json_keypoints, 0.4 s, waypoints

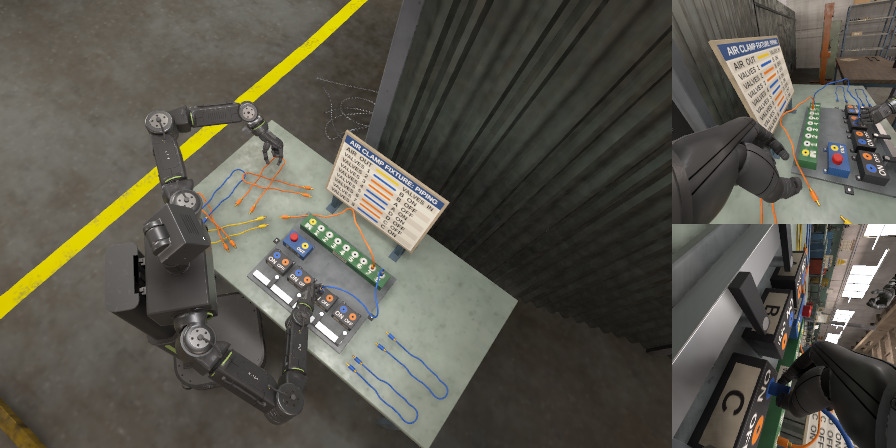R 477 -37 60, 76 15 -63, -18 98 3, 0, tips 6 33 103, 12 53 107, 6 38 53, -9 36 47, -19 35 43. L 374 420 281, -15 -55 -82, -97 26 0, 14, tips 13 -20 105, 13 -58 106, 6 -36 62, -8 -34 55, -18 -33 50. Base. Camera 291 -458 1652, 17 39 -90, 97 -20 10
{"right": {"points": [385.6, -55.2, 136.0, 478.6, -46.7, 60.0, 475.1, -26.9, 60.5], "thumb": [5.9, 33.2, 103.2], "index": [12.5, 53.4, 106.6], "middle": [5.7, 38.5, 52.8], "ring": [-8.8, 36.4, 47.3], "little": [-18.7, 35.5, 42.9]}, "left": {"points": [391.7, 486.3, 379.5, 357.2, 424.3, 281.2, 390.1, 415.4, 281.2], "thumb": [12.6, -20.3, 104.5], "index": [12.8, -58.2, 105.5], "middle": [5.7, -36.0, 62.3], "ring": [-8.1, -33.7, 55.1], "little": [-18.2, -33.2, 50.3]}, "base": [0.0, 0.0, 0.000]}

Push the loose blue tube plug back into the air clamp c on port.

{"right": {"points": [387.3, -54.1, 141.1, 480.1, -46.8, 64.7, 476.7, -27.1, 65.1], "thumb": [14.1, 58.7, 90.6], "index": [19.5, 19.1, 89.5], "middle": [5.5, 37.5, 52.5], "ring": [-8.2, 36.0, 46.8], "little": [-18.4, 35.5, 43.0]}, "left": {"points": [391.6, 486.3, 379.8, 357.5, 424.4, 281.5, 390.2, 415.6, 281.5], "thumb": [12.6, -20.3, 105.3], "index": [12.8, -58.7, 105.6], "middle": [5.7, -36.0, 62.4], "ring": [-8.1, -34.0, 54.7], "little": [-17.9, -32.8, 49.9]}, "base": [0.1, 0.3, -0.001]}
